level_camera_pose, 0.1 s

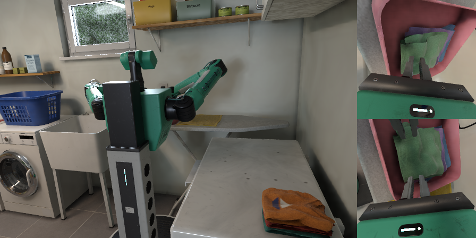R -87 438 1822, -13 80 58, 24 -54 80, 15. L -192 442 1856, 38 82 43, 24 -54 81, 15. Base. Camera 551, -2 26 97, 100 6 0
R478609705487580558524446580015 L452611714538582543524446581015 B500500500

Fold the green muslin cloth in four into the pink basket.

R478604705486583554525450583015 L452605714537584539525451583015
